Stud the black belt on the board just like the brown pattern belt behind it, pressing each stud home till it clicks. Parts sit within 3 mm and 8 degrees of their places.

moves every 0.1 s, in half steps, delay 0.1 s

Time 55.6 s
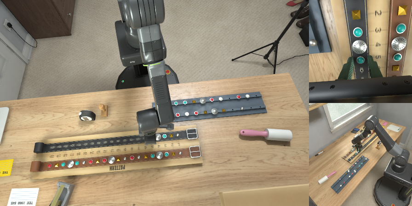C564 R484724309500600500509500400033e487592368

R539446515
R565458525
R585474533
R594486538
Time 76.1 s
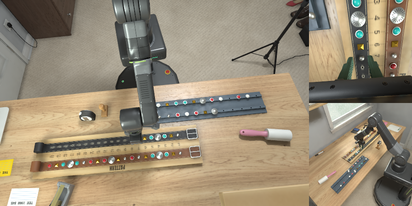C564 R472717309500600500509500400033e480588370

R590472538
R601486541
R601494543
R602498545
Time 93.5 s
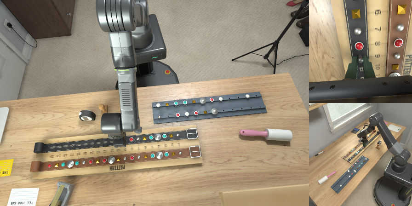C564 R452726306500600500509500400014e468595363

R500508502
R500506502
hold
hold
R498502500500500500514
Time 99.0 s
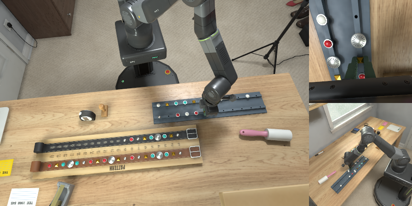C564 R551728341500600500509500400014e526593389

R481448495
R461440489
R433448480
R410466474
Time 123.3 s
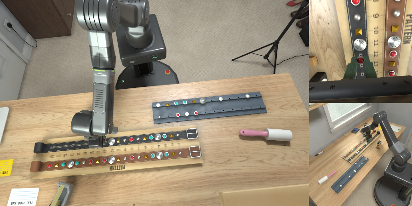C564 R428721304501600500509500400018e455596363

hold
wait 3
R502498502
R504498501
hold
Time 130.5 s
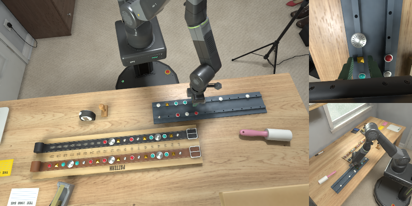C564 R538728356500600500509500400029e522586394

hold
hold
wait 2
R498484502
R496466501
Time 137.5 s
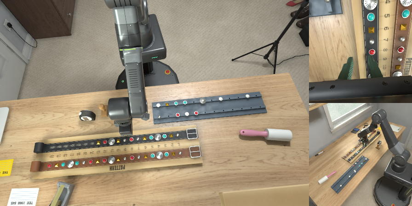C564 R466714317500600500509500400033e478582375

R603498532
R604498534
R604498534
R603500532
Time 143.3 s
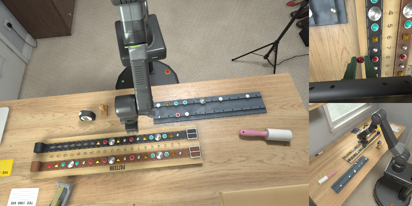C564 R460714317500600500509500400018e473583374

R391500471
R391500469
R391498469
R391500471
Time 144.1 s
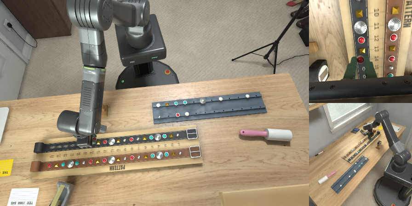C564 R415717304500600501509500400018e447596364

R481524495
R496506499
hold
hold
hold
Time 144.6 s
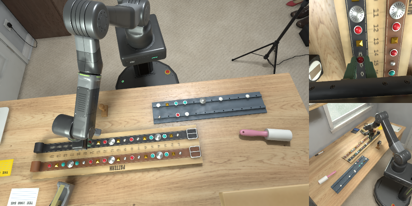C564 R413721303500600500509500400018e446599363

hold
hold
R505498503
hold
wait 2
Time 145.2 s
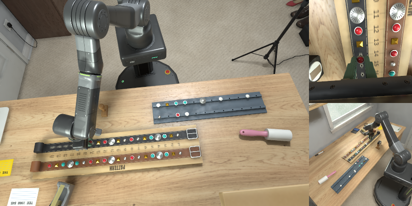C564 R413721303500600500509500400018e446599363

R500510502
R502522502
R502520502
R502510502
R500508502
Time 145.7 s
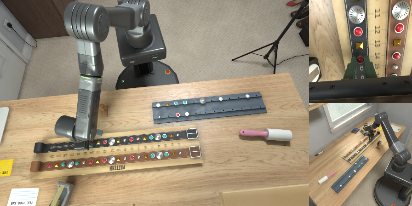C564 R413724303500600500509500400018e445601361

R500508502
R500508502
R500506502
hold
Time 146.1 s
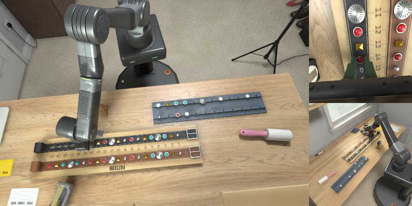C564 R413726303500600500509500400018e445602360

hold
R502502502500500500514
R502500502
R502498502
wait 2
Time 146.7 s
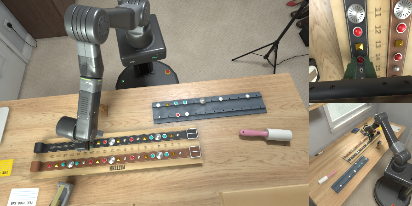C564 R413726303500600500509500400032e445602360

R501496504
R501482504
R505466503
R520452509
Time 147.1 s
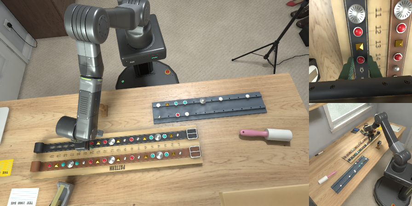C564 R413724303500600500509500400032e446600362

R542446517
R568456528
R588472537
R597486541
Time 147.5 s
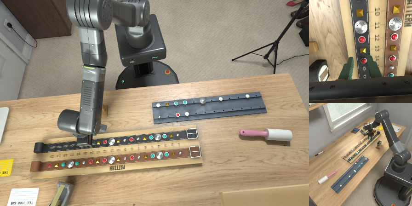C564 R424715307500600500509500400032e454590368

R599494541
R599498541
R599498541
R599498541
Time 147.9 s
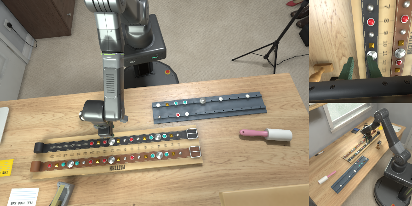C564 R445714316500600500509500400032e466584374

R599498541
R599498541
R599498541
R599500541
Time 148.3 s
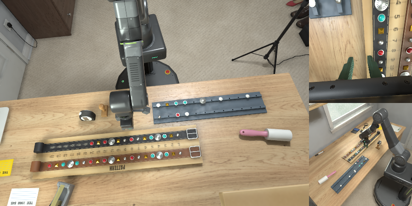C564 R466714324500600500509500400032e478580379

R597504541
R595514542
R588526537
R564538527
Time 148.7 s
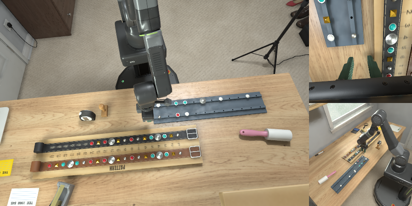C564 R487716333499600500509500400032e490579382

R537542516
R514528508
R503508506
hold
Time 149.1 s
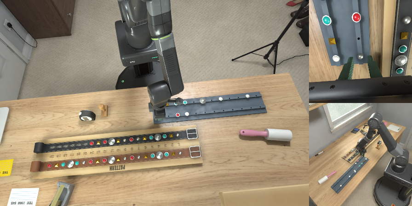C564 R494723336500600500509500400032e494582380

hold
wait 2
R498500500
hold
R498500500
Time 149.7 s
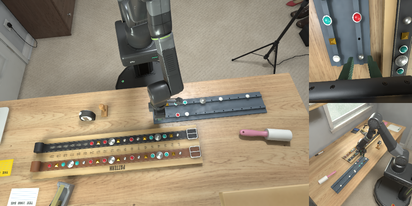C564 R494723336500600500509500400032e494583380

hold
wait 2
R498512500
R498524502
R500524502
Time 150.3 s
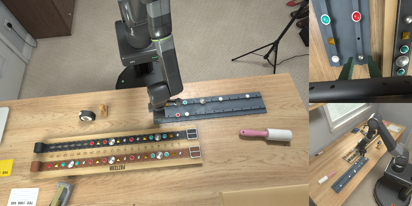C564 R493726336500600500509500400032e495584378

R500516502
hold
hold
R500498502500500500469
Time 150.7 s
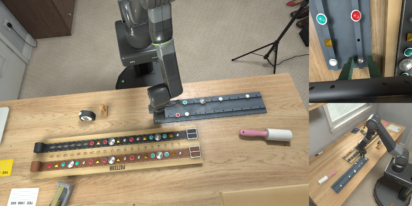C564 R494728336500600500509500400032e495586376

hold
hold
R498500500
hold
hold
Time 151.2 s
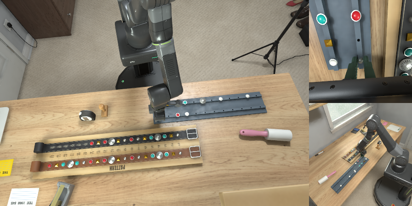C564 R494728336500600500509500400014e495586376

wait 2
R500484502
R496466501
R481446495
R461440487
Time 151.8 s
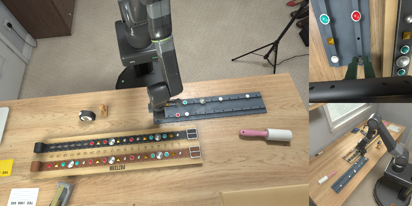C564 R492721335500600500509500400014e493582380

R433450476
R406466466
R394484462
R391492461
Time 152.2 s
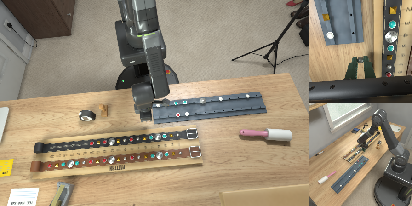C564 R474714328501600500509500400014e481579380

R394498462
R394500462
R394500462
R393498460
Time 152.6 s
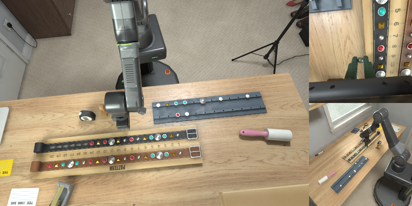C564 R451714320500600500509500400014e468582375

R394498462
R394498462
R394500462
R394502462
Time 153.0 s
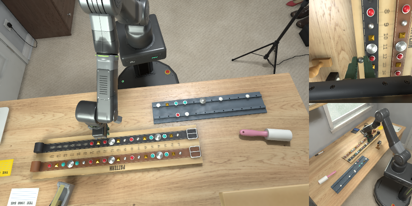C564 R428714311500600500509500400014e455589370

R396508462
R400516463
R424528473
R454534484
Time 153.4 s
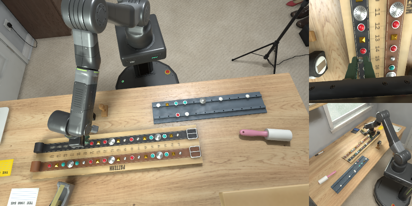C564 R407718303501600501509501400014e443599364

R481524493
hold
hold
hold
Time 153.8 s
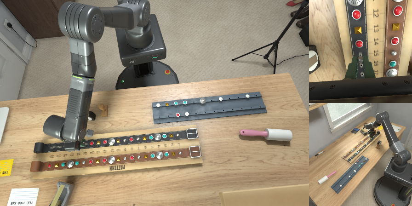C564 R405721302500600500509500400014e441601362

hold
hold
R502498502
hold
hold
R503498504
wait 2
R502510502
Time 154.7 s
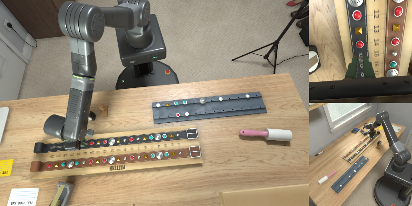C564 R405721302500600500509500400014e441601362

R502520502
R502520502
R502512502
R502506502
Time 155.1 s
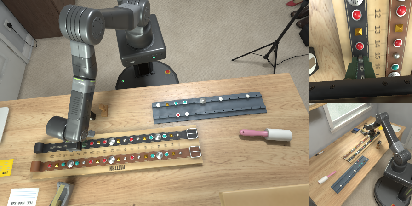C564 R405725302500600500509500400014e441604361

R500506502
R500508502
R500508502
hold
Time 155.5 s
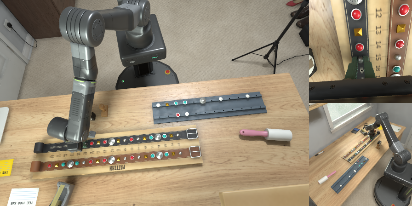C564 R405726302500600500509500400014e441604360

hold
R501502504500500500514
R501498504500500500520
hold
hold
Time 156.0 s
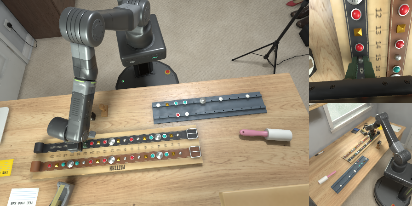C564 R405726302500600500509500400021e441604360

hold
R502494502
R502482502
R505466503
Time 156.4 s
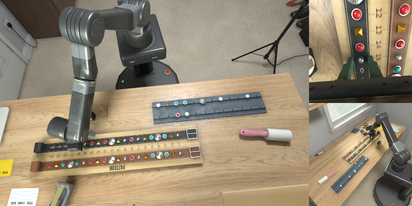C564 R405725302500600500509500400033e441603361

R522450510
R544444518
R575456531
R595472542
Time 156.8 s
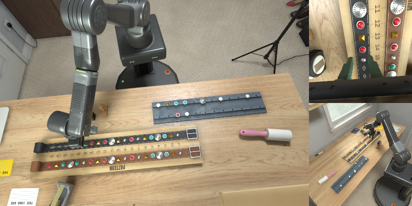C564 R414715306500600500509500400033e447594367

R606486546
R606494548
R606498548
R606498548
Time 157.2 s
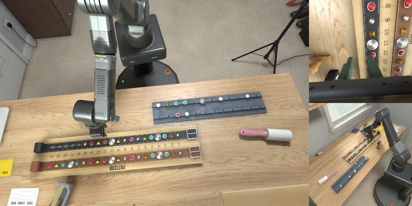C564 R437714316500600500509500400033e460585373

R606498548
R606498548
R606498546
R606498546
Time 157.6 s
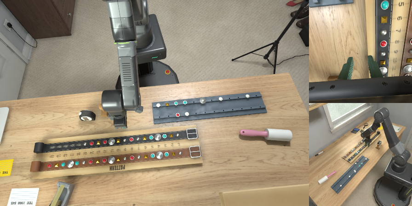C564 R459714326500600500509500400033e473580378

R606498546
R606500548
R606500546
R606498546
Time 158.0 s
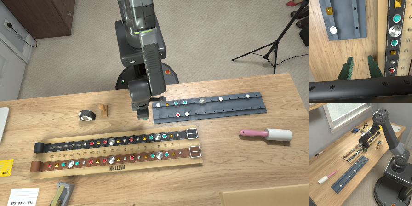C564 R482714336499600500509500400033e486576385

R604498546
R604498548
R606500546
R606504546
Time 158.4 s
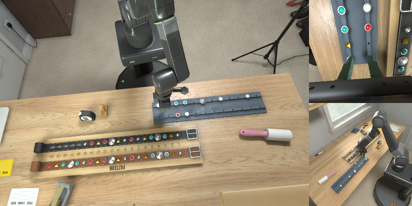C564 R505713345499600500509500400033e498575392

R602514545
R595524544
R571536532
R542542519
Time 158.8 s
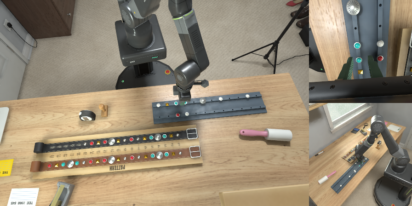C564 R525718354499600500509500400033e511578396

R516530507
hold
hold
R498498500
